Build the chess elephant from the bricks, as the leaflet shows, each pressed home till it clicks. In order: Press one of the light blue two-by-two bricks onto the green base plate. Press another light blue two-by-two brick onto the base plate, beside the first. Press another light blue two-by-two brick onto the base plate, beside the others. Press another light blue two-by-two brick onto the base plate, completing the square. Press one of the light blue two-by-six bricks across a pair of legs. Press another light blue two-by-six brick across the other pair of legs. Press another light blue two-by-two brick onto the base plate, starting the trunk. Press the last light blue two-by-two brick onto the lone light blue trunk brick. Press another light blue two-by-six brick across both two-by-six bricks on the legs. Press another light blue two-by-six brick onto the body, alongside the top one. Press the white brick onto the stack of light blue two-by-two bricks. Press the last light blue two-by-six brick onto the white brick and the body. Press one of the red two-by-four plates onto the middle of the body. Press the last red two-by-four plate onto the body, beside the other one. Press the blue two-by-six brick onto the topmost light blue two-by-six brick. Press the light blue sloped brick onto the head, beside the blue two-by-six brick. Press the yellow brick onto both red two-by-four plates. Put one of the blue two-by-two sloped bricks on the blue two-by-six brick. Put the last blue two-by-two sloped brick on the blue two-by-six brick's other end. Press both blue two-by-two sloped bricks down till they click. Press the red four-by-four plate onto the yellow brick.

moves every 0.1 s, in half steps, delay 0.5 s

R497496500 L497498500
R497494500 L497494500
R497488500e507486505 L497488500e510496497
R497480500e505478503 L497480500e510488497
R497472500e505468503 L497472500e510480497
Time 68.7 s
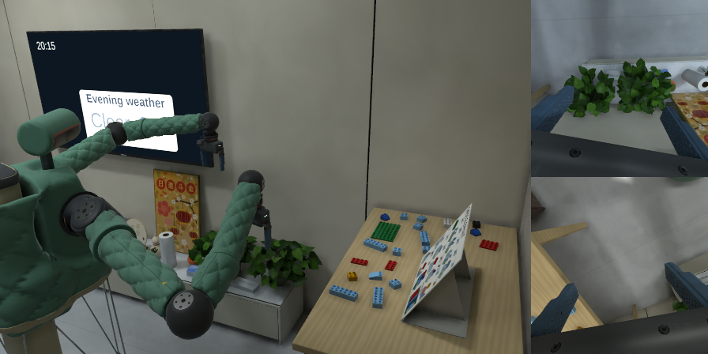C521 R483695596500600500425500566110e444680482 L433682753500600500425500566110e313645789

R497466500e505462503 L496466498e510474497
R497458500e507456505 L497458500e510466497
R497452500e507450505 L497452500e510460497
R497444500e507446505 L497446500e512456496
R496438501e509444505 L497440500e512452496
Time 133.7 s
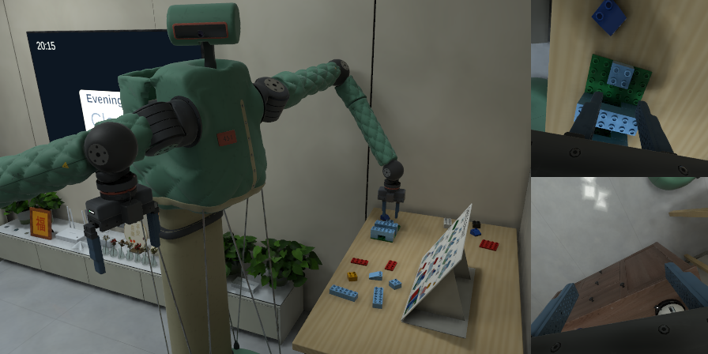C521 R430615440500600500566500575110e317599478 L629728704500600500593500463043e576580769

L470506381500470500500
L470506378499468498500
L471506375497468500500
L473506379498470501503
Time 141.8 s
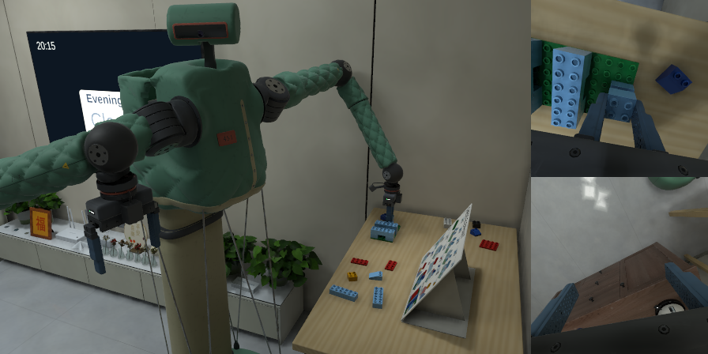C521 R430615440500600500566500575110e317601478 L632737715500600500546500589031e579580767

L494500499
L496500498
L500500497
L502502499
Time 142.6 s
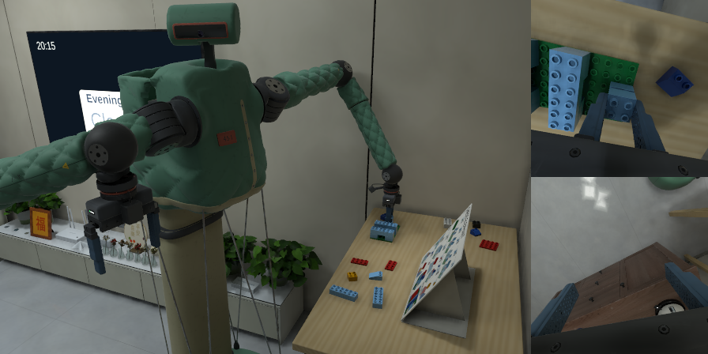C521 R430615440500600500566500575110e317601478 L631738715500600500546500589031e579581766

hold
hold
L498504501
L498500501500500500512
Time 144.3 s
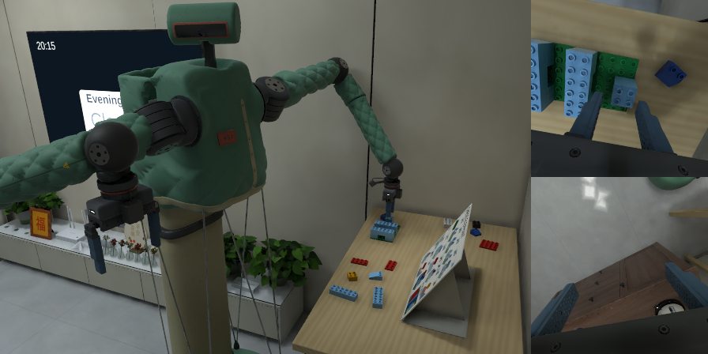C521 R430615440500600500566500575110e317599478 L630727710500600500553500585043e574576770

L458508383498536501500
L459508387500536500500
L457508384500540500504
L460510384500540500500
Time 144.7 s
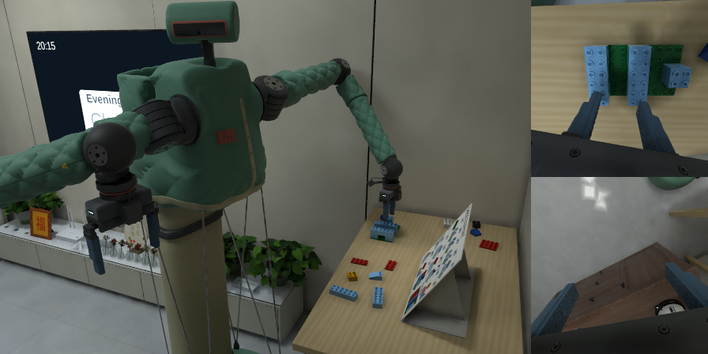C521 R430615439500600500566500575110e317599478 L622724686500600501570500571046e582582765

L460510381500540500500
L462510387499538498500
L461508383497538500500e560554415
L460508384498536501500
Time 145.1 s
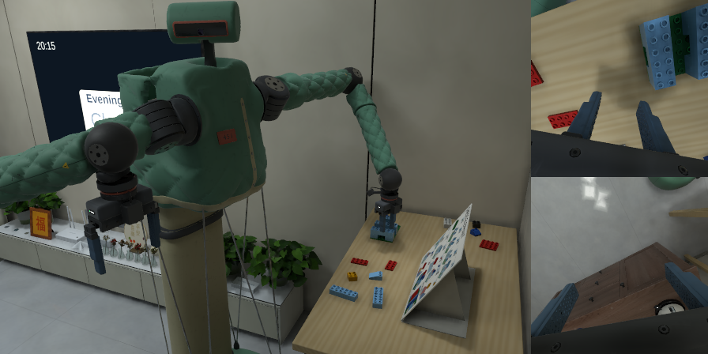C521 R430615440500600500566500575110e317600478 L614726662500600500587500550046e593592754

L461506386500536500500
L458508383500536500500
L461510386500534500500
L460510384500532500500e544552381
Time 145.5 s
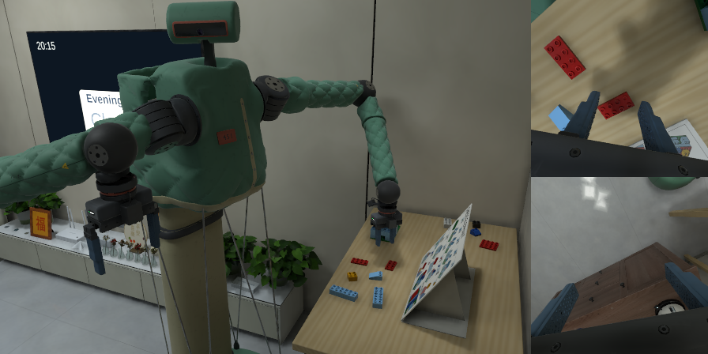C521 R430615439500600500566500575110e317600478 L606729637500600500597500523050e605604738

L461510388500528500500e538546381
L466512399500524500500e530540390
L468514411498520501500e522538399
L476516435497512500500
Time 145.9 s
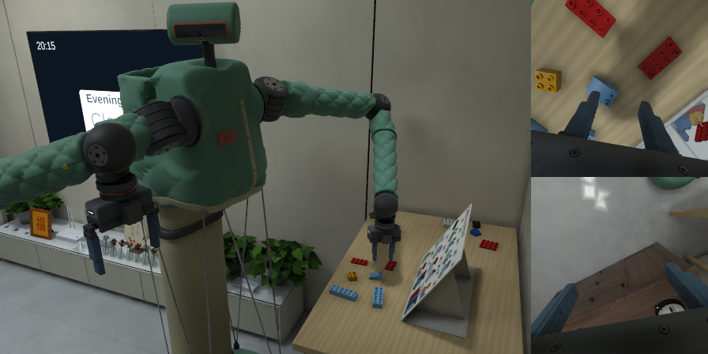C521 R430615439500600500566500575110e317600478 L598730612500600500600500496050e616615718

L483518452499508498500
L492512481
L496504495
hold
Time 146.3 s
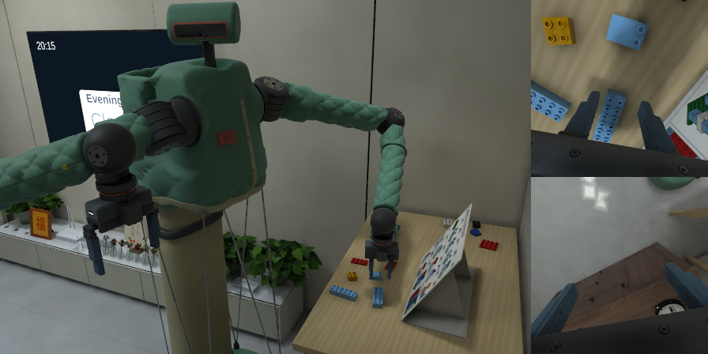C521 R430615439500600500566500575110e317601478 L590733589500600501597500477050e622624695

hold
hold
hold
L501498502
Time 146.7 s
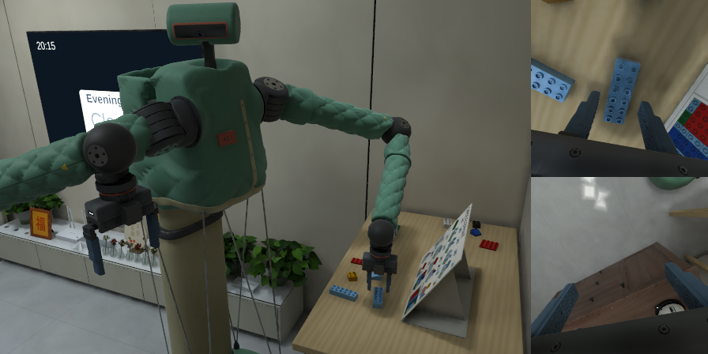C521 R430615439500600500566500575110e317601478 L587737580500600501596500472050e623627688

L502498503
hold
hold
hold
L500518503
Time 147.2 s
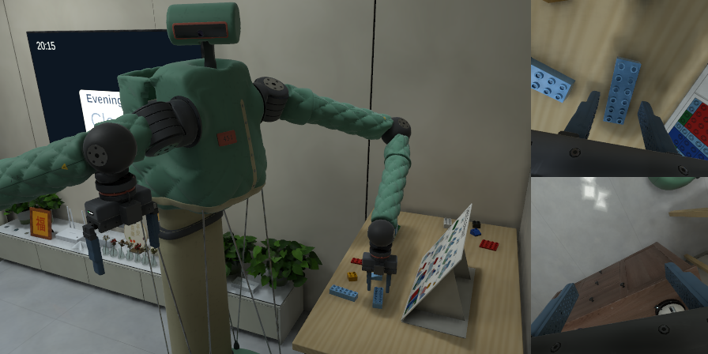C521 R430615439500600500566500575110e317601479 L587737580500600500596500472050e623627688

L500536503
L500538503
L500526503
L500516503
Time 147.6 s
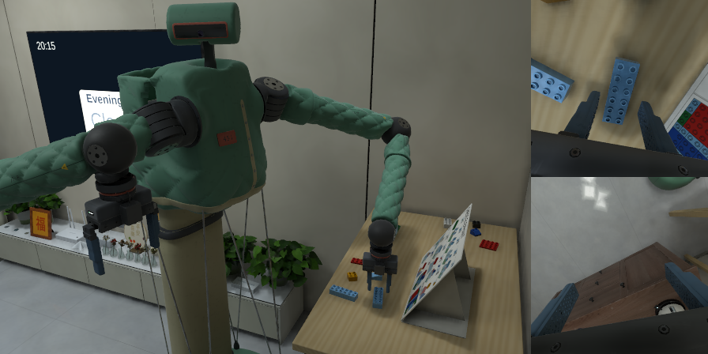C521 R430615439500600500566500575110e317601478 L587737580500600500596500472050e623627688

L500506503498500501460
L500500503498500501460
L500498503500500500460
L500498503500500500469
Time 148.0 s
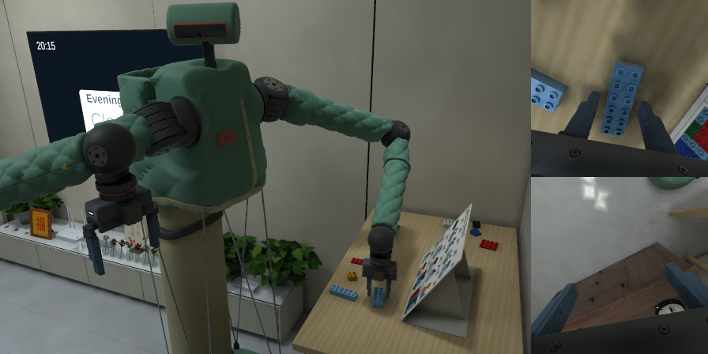C521 R430615439500600500566500575110e317601478 L587744580500600500596500472050e622631687

L501494504
L506470518
L511446537500502500500e504462538
L524444573500504500500e497448571
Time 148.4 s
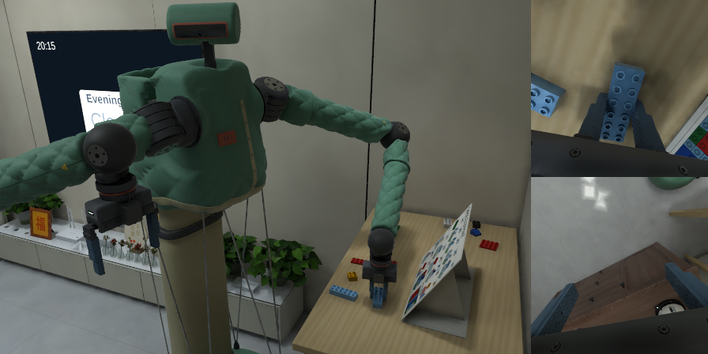C521 R430615439500600500566500575110e317601479 L587745580500600500596500472031e622631687

L534456608500504500500e487440600
L539470624500506500500
L541478626500506500500
L541482626500506500500
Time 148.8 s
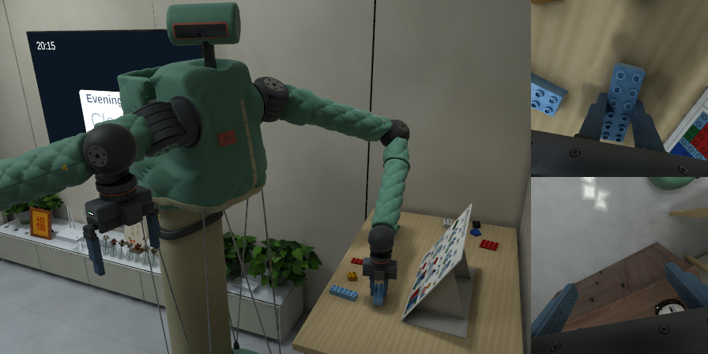C521 R430615439500600500566500575110e317601478 L588740584500600500596500471031e622628691

L541484626500506500500
L541484626500508500500
L543482629500508500500
L541482626500506500500
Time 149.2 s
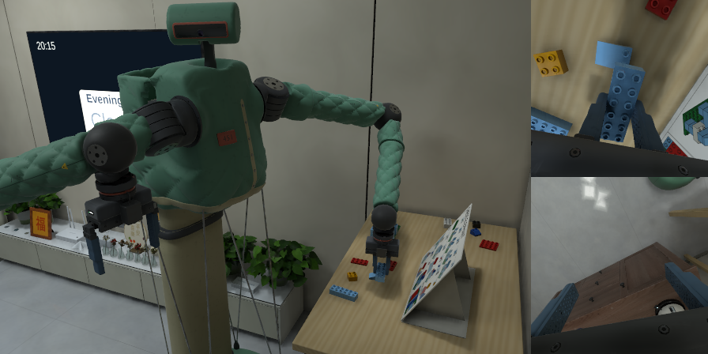C521 R430615440500600500566500575110e316601479 L596732608500600500595500468031e617615716

L541482626500506500500
L541482630502508499500
L542482627502508499500
L542482627500506500500
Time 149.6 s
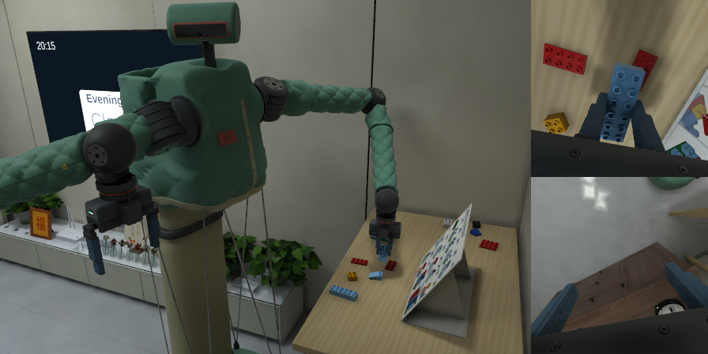C521 R430615439500600500566500575110e317601478 L605729634500600500593500462031e605603739

Re502496496 L542484627500506500500e436456558
L537492618
L536500607500504500500
L525514580
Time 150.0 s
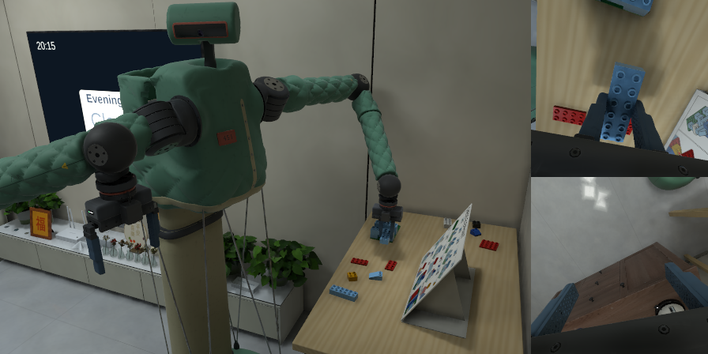C521 R430615440500600500566500575110e317600478 L614726661500600500591500458031e592591756

L515526552
L506528523
L502522509
L498514501
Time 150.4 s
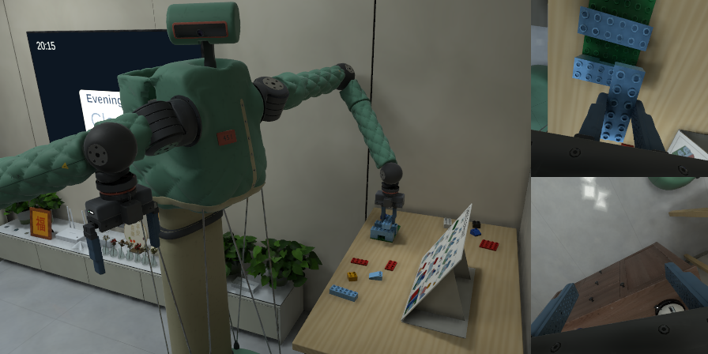C521 R430615440500600500566500575110e317600478 L622724685500600500589500455031e580582766

L497510500
L497504500
hold
L500498500
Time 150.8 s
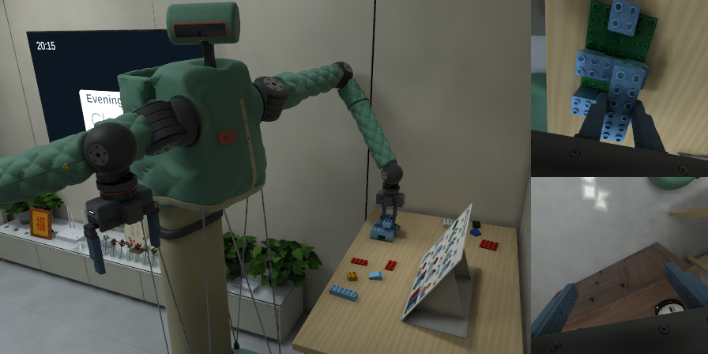C521 R430615439500600500566500575110e317600478 L625730692500600500589500454031e580582766

hold
hold
hold
hold
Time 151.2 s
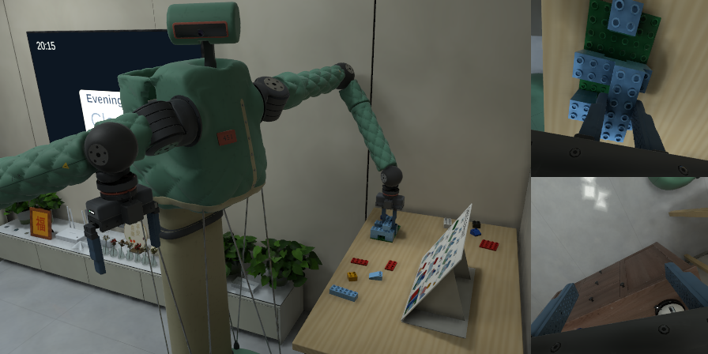C521 R430615440500600500566500575110e317600478 L624732692500600500589500454031e581583765

hold
L497496500
hold
L497498500
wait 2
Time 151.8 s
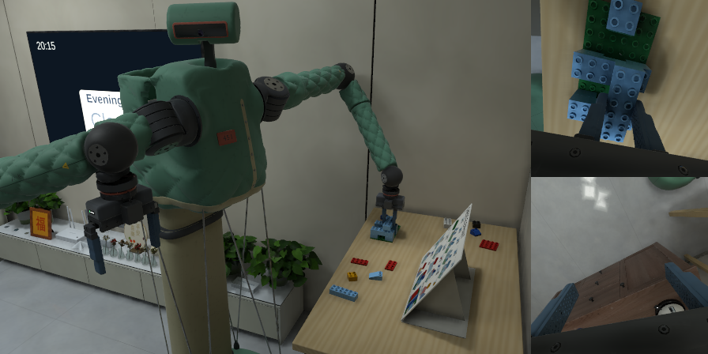C521 R430615440500600500566500575110e317600478 L624732692500600500589500454031e581583765

L496500501500502500500
L496504501
L496506501
L498506501
L500502503
hold
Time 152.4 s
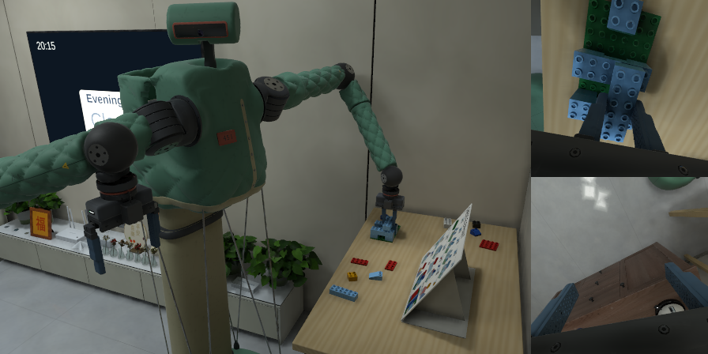C521 R430615439500600500566500575110e317600478 L624732692500600500589500454031e581583765

L497500502
L496500501
L496500498
L500502497
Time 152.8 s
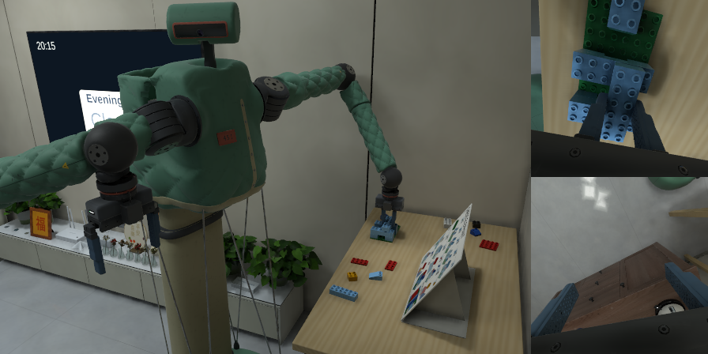C521 R430615439500600500566500575110e317600478 L624733692500600500588500453031e582584764

L500506500
L498510501
L497518502
L498524504
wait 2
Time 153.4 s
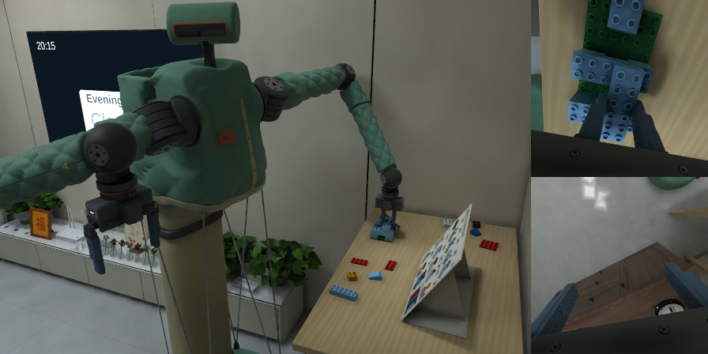C521 R430615439500600500566500575110e317600478 L624733692500600500588500453031e582584764

hold
L497508502
L497500502500500500512
L497498502
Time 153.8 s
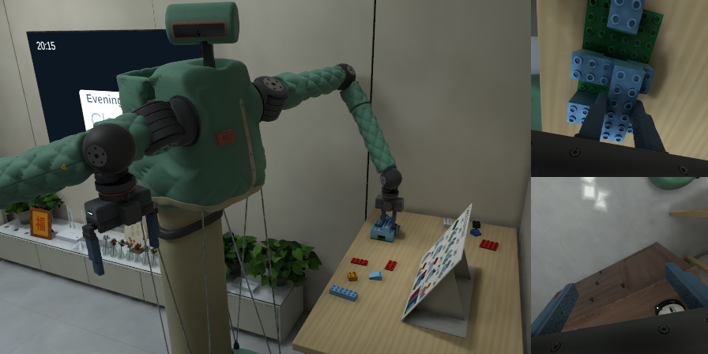C521 R429615439500600500566500575110e317600478 L624734692500600500588500453031e583584764

hold
hold
L497490500
L493466495
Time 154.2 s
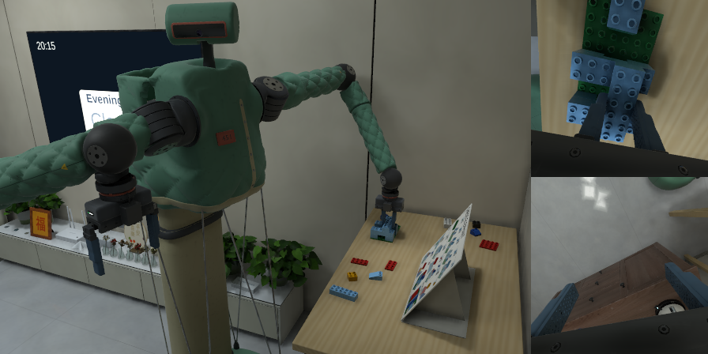C521 R430615439500600500566500575110e317600478 L624734692500600500588500453031e583584764

L489440486
L470438455500502500500e482492516
L450454420500502500514
L438478399500502500500
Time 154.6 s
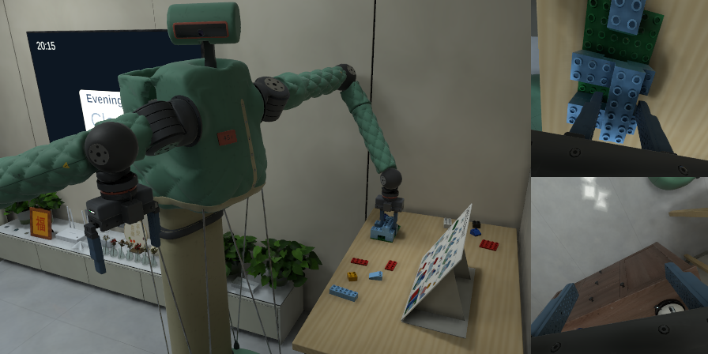C521 R430615440500600500566500575110e317600478 L624734692500600500588500453043e582584764

L434500397501504502530
L430510392
L432512394498504501524
L432512394497504500500
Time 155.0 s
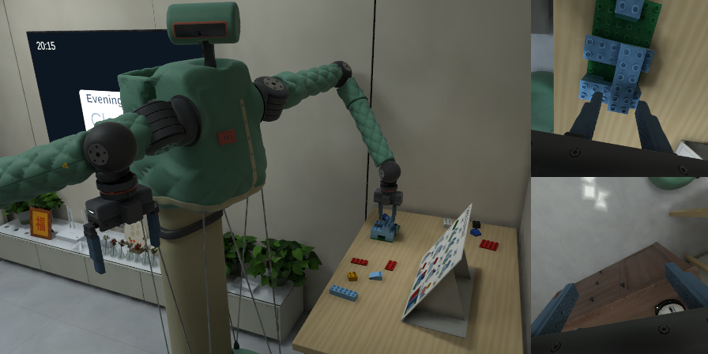C521 R430615440500600500566500575110e317600478 L618723682501600500588499453043e579582766

L430512395500504500517
L429512393500504500500
L430512392500504500503e568562411
L432514394500504500500e568562398
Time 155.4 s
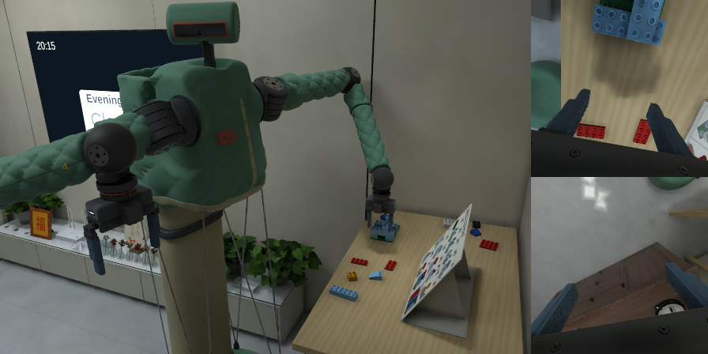C521 R430615439500600500566500575110e317600478 L604724660500600500587500451090e590590757

L436512395500504500500e561562396
L431512396498504501500e554564391
L430512395498504501500
L431514396
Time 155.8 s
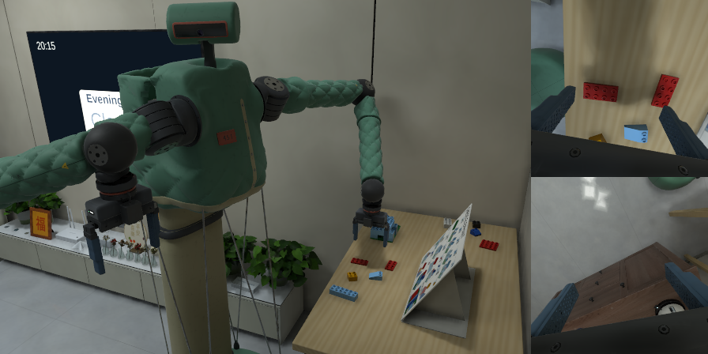C521 R430615439500600500566500575110e317600478 L589727637500600500585500448110e604602741

L434514397500504500500
L437514404e527564379
L445516414e519556388
L459520438e509544414
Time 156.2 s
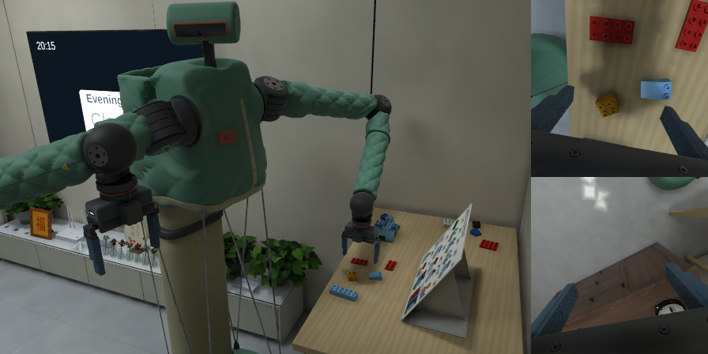C521 R430615439500600500566500575110e317600478 L575730615500600500584500446110e615616719

L472520458
L485512481
hold
L500498503499502498500
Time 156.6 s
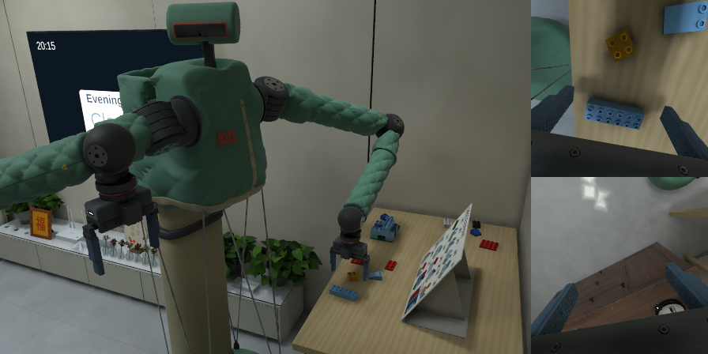C521 R430615439500600500566500575110e317600478 L562733594500600501583501444110e620629694

hold
hold
hold
hold
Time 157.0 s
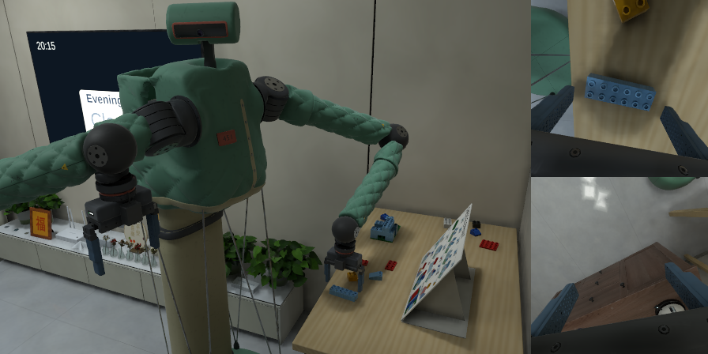C521 R430615439500600500566500575110e317600478 L559736588500600501583501444110e621634687

L501500504
L502500506
hold
hold
